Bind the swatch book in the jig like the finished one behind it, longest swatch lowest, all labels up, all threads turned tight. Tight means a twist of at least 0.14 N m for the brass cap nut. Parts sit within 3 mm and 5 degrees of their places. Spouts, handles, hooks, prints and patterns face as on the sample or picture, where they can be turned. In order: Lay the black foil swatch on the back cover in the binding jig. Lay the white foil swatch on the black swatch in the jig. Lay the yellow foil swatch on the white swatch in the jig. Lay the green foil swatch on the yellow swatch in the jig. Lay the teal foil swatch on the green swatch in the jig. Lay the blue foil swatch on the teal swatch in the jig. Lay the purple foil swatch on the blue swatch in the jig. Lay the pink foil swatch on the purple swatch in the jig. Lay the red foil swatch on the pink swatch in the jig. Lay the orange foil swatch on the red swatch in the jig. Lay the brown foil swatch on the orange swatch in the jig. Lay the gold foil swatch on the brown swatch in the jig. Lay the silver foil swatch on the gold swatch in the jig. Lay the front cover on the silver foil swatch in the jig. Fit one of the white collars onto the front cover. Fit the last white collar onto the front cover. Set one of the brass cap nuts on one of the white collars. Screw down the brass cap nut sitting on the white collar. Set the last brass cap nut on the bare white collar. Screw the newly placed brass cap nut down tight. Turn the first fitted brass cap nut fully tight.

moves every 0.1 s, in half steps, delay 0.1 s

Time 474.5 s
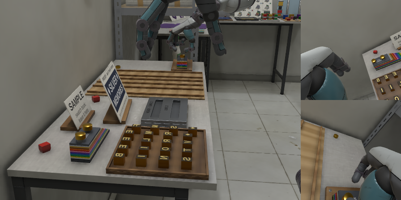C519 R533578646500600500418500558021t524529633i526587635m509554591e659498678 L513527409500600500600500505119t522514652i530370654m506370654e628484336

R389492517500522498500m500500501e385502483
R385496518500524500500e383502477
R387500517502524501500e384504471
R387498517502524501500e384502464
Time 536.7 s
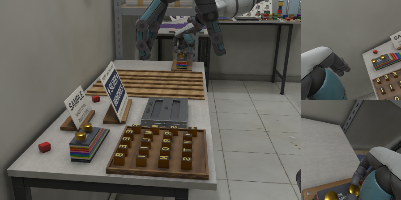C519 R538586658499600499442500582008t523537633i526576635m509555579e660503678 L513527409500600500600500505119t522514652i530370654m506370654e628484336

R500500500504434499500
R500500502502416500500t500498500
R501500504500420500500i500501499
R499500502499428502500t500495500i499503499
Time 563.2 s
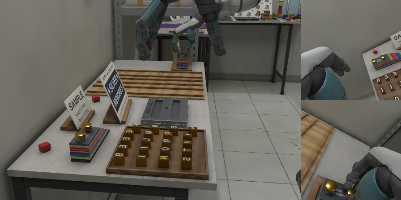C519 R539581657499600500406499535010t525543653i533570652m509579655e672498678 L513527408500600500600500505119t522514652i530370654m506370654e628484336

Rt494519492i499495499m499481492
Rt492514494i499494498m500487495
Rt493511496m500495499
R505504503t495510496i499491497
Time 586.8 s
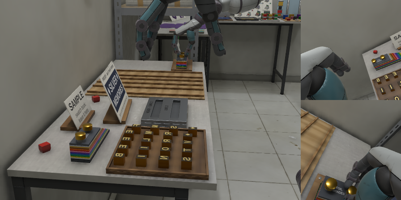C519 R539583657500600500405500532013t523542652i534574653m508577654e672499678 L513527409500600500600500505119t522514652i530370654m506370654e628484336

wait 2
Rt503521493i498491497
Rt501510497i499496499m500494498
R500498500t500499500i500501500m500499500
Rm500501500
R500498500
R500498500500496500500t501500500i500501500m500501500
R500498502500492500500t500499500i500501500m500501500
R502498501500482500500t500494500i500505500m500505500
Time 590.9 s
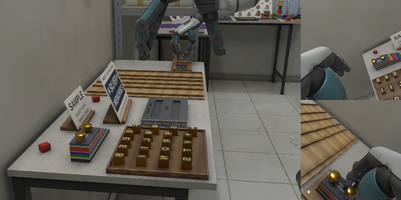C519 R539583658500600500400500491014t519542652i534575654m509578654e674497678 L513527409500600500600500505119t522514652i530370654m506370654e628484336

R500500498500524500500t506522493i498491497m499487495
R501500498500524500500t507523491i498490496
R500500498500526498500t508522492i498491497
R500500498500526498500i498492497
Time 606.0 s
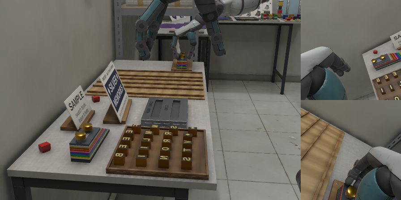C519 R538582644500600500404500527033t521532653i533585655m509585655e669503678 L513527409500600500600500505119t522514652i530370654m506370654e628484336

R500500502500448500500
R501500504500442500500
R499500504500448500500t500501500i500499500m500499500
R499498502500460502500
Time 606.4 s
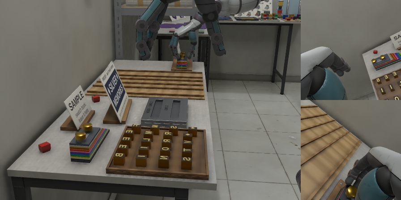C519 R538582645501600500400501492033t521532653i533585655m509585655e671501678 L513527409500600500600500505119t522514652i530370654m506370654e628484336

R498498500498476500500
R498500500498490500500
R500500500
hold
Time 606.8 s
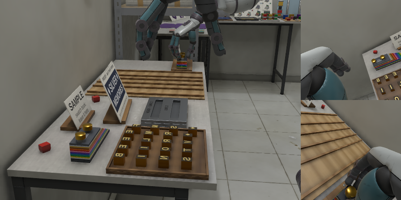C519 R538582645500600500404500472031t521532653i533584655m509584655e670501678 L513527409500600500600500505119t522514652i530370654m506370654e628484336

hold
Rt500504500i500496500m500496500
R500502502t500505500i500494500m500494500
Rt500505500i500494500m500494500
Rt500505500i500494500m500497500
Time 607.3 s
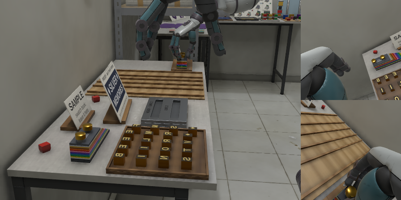C519 R538582645500600500404500472025t522535653i533581655m509581655e670501678 L513527409500600500600500505119t522514652i530370654m506370654e628484336

Rt500505500i500499500m500500499
Rt500503499i500497499m500497499
Rt501510496i499493497m499493497
Rt502517494i498489496m499488496
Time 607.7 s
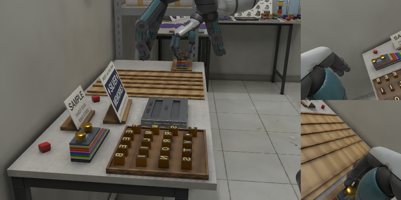C519 R538582645500600500404500472018t522540653i534578655m509579655e670501678 L513527409500600500600500505119t522514652i530370654m506370654e628484336

Rt502522492i498487496m499487495
Rt503527490i498485495m499486494
Rt503528489m499486494
Rt503527489
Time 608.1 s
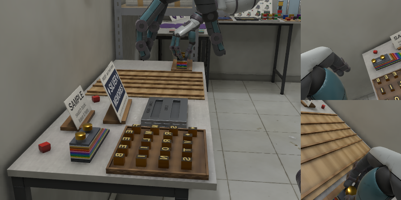C519 R538583645500600500404500472013t522542652i534575654m509577654e670501678 L513527409500600500600500505119t522514652i530370654m506370654e628484336

Rt502525490i497488496
R500498500500506500500t502523491m500487494
R500498498500514500500t502521492i497489496m500487495
R501498498500524498500t502520493m500488495
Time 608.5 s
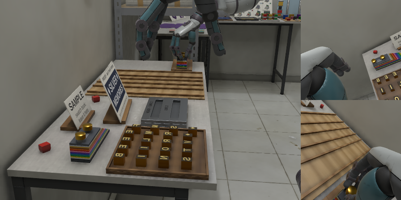C519 R538583645500600500403500475013t522543652i534575654m508577654e670501678 L513527409500600500600500505119t522514652i530370654m506370654e628484336

R501500498500530498500t502520493i498491497
R501500498500532500500t503519493m500488495
R501500498500532500500t504519494
R501500498500534500500t505518494i498493498
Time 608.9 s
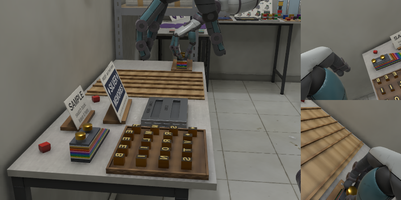C519 R538583645500600500400500496013t519543652i534574654m509578655e671501678 L513527409500600500600500505119t522514652i530370654m506370654e628484336

R500500498500534500500
R500500498500534498500
R502500500500532498500e490506500
R500500500502532500500
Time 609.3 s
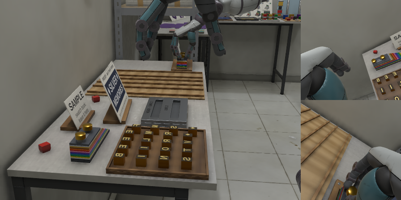C519 R538582644500600499402500520013t518542652i534573654m509579655e670502678 L513527409500600500600500505119t522514652i530370654m506370654e628484336

R500500500502526500500t507518494
R502500500500514500500
Rt507518494
Rt503518494m499485494
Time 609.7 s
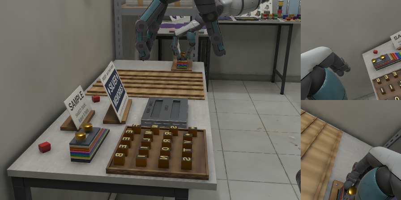C519 R538582644500600500406500534013t523543652i534572654m509579655e668503678 L513527409500600500600500505119t522514652i530370654m506370654e628484336

Rt502519494
R500500500500500500500t501519493m499484493
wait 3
R500500500
hold
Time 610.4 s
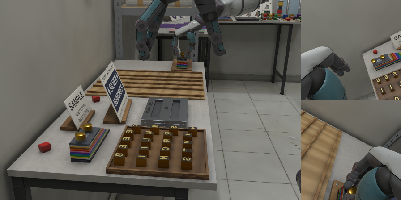C519 R538582644499600500406499534012t524543652i533572654m509579655e668503678 L513527409500600500600500505119t522514652i530370654m506370654e628484336

Rt500518493
hold
Rt500513496i499496499m499489496
R504500501t500504499i500499500m500497499
R505500503500502498500t501500500i500501500m500501500
Rt500499500
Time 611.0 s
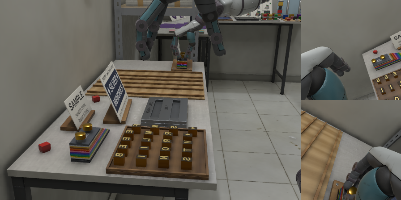C519 R538582644499600500406499534014t524542652i534572654m509580655e668503678 L513527409500600500600500505119t522514652i530370654m506370654e628484336

R502500501500500498500i500501500
R502500501500496500500t500499500m500500499
R502500501500490500500t500497500i500503500m500502500
R502500501500480500500t499491500i500509499m500506499
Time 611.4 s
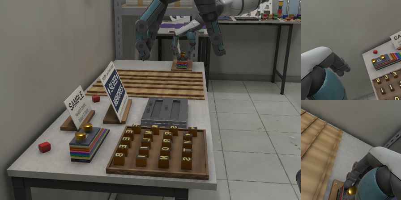C519 R538582644500600500405500532017t524541652i534575654m510582655e668503678 L513527409500600500600500505119t522514652i530370654m506370654e628484336

R500500502502470500500t498491501i499511500
R500500502500456500500i499509500
R500500502500446500500i500503501m500499500
R501500504500442500500t499500500i500502500m499500500
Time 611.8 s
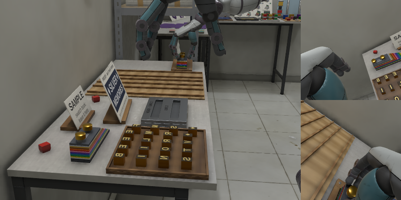C519 R538582645501600500400501507035t522532653i533586654m510588654e670501678 L513527409500600500600500505119t522514652i530370654m506370654e628484336

R499500504500450500500i500497500m500497500
R497498503498462500500t500504500i500499500m500499500
R498498500498476500500t500509498i500497499m500497499
R500500500t500499500i500499500m500498500
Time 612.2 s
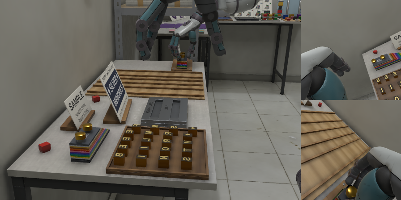C519 R538582645500600500404501474031t522534653i533585654m509585654e670501678 L513527409500600500600500505119t522514652i530370654m506370654e628484336

Rt500502500i500499500
Rt500507498i500496499m500496499
Rt500497501i500502501m500501501
Rt499498501i500499501m500498501
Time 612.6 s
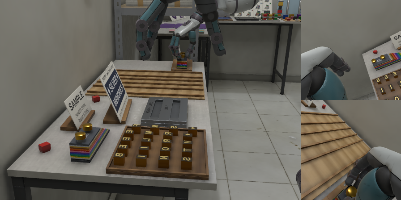C519 R538582645500600500404500471022t522540652i533582653m509582653e670501678 L513527409500600500600500505119t522514652i530370654m506370654e628484336

R500500502t499499502i500496501m500497501
Rt500503500m500495500
Rt500505500i500494500m500498500
Rt500504500i500495500m500500499
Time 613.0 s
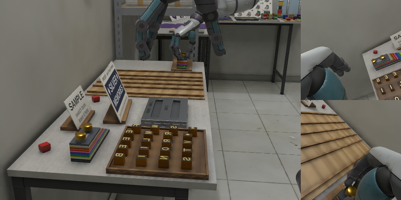C519 R538582645500600500404500471021t521538653i533579655m509580655e670501678 L513527409500600500600500505119t522514652i530370654m506370654e628484336

Rt501512496i499494498m499493497
Rt502523492i498490496m499487495
Rt502520493m499488496
Ri499490497m500488496
Rt502520493
hold
Rt501519493i498491497
R500500500500502500500
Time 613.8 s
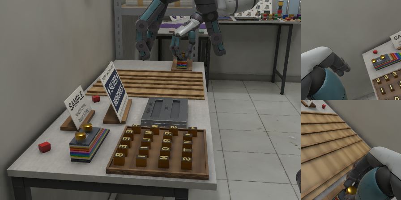C519 R538582645500600500404500472014t522542652i534575654m509579654e670501678 L513527409500600500600500505119t522514652i530370654m506370654e628484336

R500500500500506500500t501518494i498492497m499489496
R500500500500514500500t501517494
R502500500500524500500
R501500498500530500500
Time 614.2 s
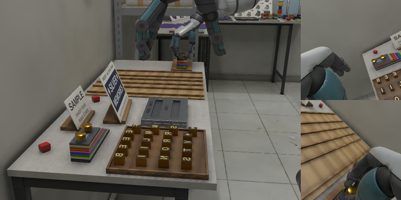C519 R538583645500600500403500476014t522542652i533575654m509579654e670501678 L513527409500600500600500505119t522514652i530370654m506370654e628484336

R501500498500534500500t502519494m499488496
R502500500500534500500t502522492i499491497m499486494
R500500500500534498500t503524491i499490497m499485494
R500500498500532498500t504525490i498489496m499484493
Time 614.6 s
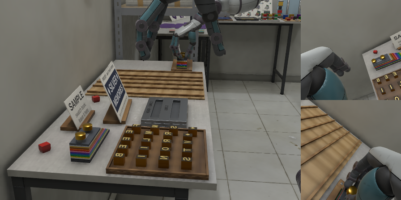C519 R538583645500600500400500500013t520544652i534574654m509580655e671500678 L513527409500600500600500505119t522514652i530370654m506370654e628484336

R500500498500532500500
R500500500500534500500t506524491i498491497
R500500500500534500500t507523491i498492497
R500498500502526500500
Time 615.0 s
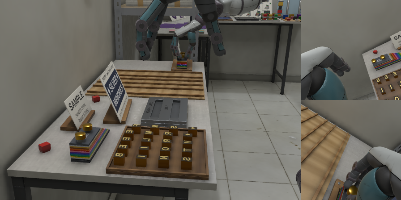C519 R538583644500600499403500524012t517544652i534573653m508580655e669502678 L513527409500600500600500505119t522514652i530370654m506370654e628484336

Rt509522492i498493497
R500500502
R500500500500500500500t509521493i498494498
Rm500484493
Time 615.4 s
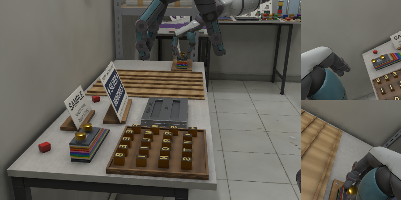C519 R538583644500600500406500534012t517544652i534572653m508580655e668504678 L513527409500600500600500505119t522514652i530370654m506370654e628484336

Rt509521493
hold
hold
Rt507518494i498494498m500486494
Rt497507498i499499500m500494498
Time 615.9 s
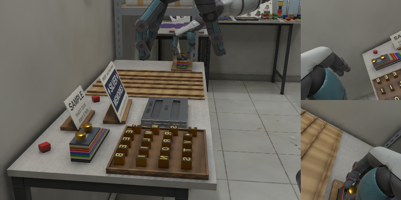C519 R538583644500600500406500534011t524545652i534572653m508580655e668504678 L513527409500600500600500505119t522514652i530370654m506370654e628484336

R502498501t493498500i501501500m500501500
Ri501502500
Rt495498500m500501500
Ri500502500
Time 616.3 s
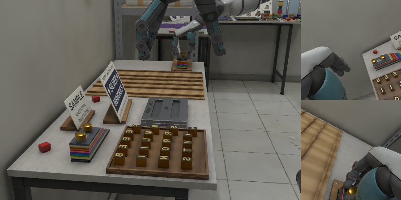C519 R538582644500600500406500534016t520542652i535574653m508583655e668504678 L513527409500600500600500505119t522514652i530370654m506370654e628484336

Rt498498500i500502500m500501500
Rt499492499i500507500m500505499
Rt501488500i500510501m500507499
Rt502491501i499510501m501504500
Rt502496501i499504501m501500500
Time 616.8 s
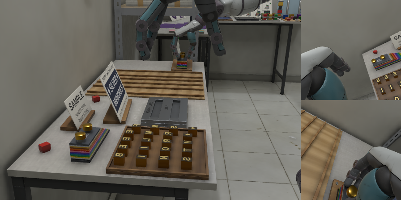C519 R538582644500600500406500534029t519535652i535581654m508587654e668504678 L513527409500600500600500505119t522514652i530370654m506370654e628484336

Rm501497500
Rt501500500m500497500
R500498500
R500494500
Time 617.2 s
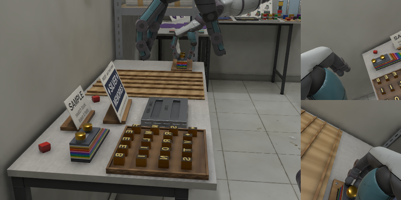C519 R538582644500600500406500534035t521531653i534585655m509586655e668504678 L513527409500600500600500505119t522514652i530370654m506370654e628484336

R500488500
R500480500
R500464500
R502446500t500498500i500501500m500501500
